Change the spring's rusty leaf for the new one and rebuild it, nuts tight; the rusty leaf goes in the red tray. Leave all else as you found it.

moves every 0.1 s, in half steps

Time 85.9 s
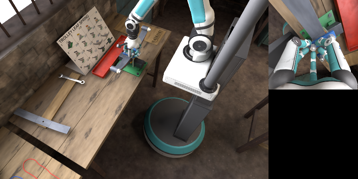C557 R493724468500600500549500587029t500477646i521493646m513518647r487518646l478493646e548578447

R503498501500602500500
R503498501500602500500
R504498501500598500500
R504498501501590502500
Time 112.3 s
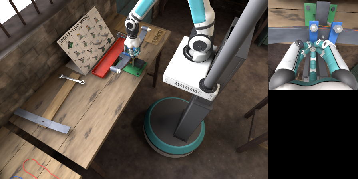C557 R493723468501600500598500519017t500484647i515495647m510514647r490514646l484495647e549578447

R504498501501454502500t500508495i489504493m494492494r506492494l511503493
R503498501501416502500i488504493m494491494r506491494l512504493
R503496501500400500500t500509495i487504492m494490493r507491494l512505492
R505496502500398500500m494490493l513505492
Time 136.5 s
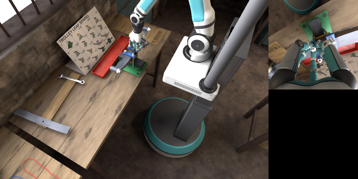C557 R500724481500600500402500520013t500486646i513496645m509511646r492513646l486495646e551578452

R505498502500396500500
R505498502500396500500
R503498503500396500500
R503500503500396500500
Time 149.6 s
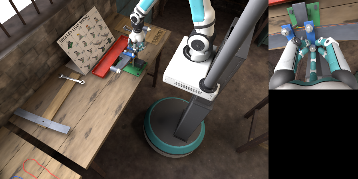C557 R500724481500600500600500497030t500477647i522493646m514519647r487519647l478493647e551578452

hold
hold
Rt500501500m500499500l501500500
R502498499500496500500t500504500i496501500m498497500r502497500l504501500
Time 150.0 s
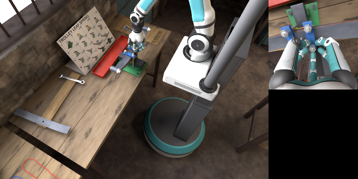C557 R500723481500600500600500495030t500477647i522493646m514519647r487519647l478493647e551578452

Rt500505500i496502500m497496500r503496500l505501500
R502500499500496500500t500505500i496502500m497496500r503496500l505501500
Rt500505500i495502500m497496500r503496500l505502500
R503498501501498502500t500501500i499500500m499499500r501499500l501501500
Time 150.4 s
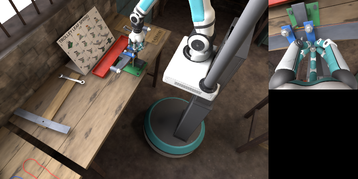C557 R500724481500600500600500498019t500483647i517495647m510514647r490514647l484495647e551578452

R504498501501496502500t500504498i494502497m496495497r504495497l506502497
R504498501500490500500t500507496i490503494m494491494r506491494l510503494
R503498501500454500500t500506497i493502496m495493496r505493496l508502496
R503498501500416500500t500507497i492503496m496493496r505493496l509503496
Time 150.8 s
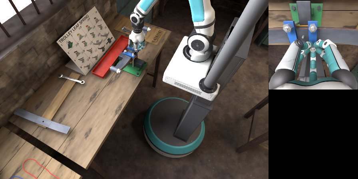C557 R500724481500600500597500523014t500484646i515496645m508512645r491512645l485495646e551578452

R503496501500400500500t500507497i491502496m496493496l509504495
R503498501500398500500t500508495i489503494m495492494r507492494l511504493
R504498501500396500500t500509495i488503493m494490494r507491493l512505493
R504496501500396500500i487503493r508490493l512505493
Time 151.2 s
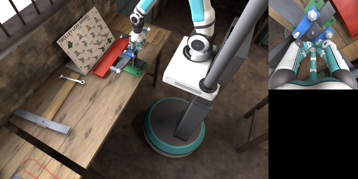C557 R500724481500600500553500585013t500485646i514495645m508512645r492511645l486495645e551578452

R504496501500396500500t500509495m494490494
R504496501500396500500
R504498501498398501500
R504498501498398501500
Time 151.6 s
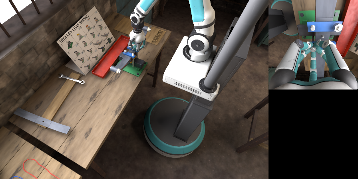C557 R500724481499600500477500597013t500485646i515495646m508512645r492512645l486496645e551578452

R504496501500396500500
R504496501502396499500
R504498501500396500500
R504498501500396500500
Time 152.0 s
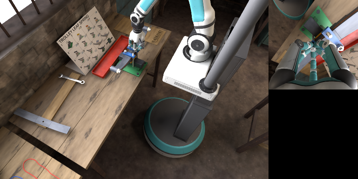C557 R500724481499600500415500552013t500485646i515495646m508512645r492512645l486496645e551578452

R505496502500396500500
R505496502500396500500
R505498502500398500500i486504492m494489493r506490493l511503493
R505498502502398499500
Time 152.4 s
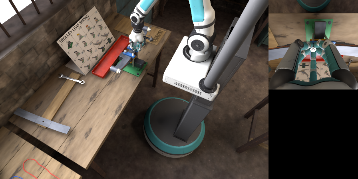C557 R500724481500600500403500476013t500485646i515496646m508512645r492512645l487496645e551578452

R505496502502396499500
R503496501500396500500
R503498503500396500500
R503496503500396500500
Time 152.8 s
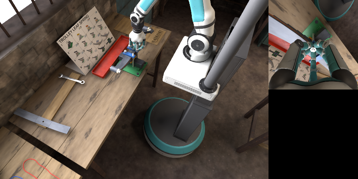C557 R500724481500600500449500414013t500485645i514496646m508512645r492512645l486496645e551578452

R503496503500396500500
R503498503500396500500
R503496503501396502500
R503496501501398502500
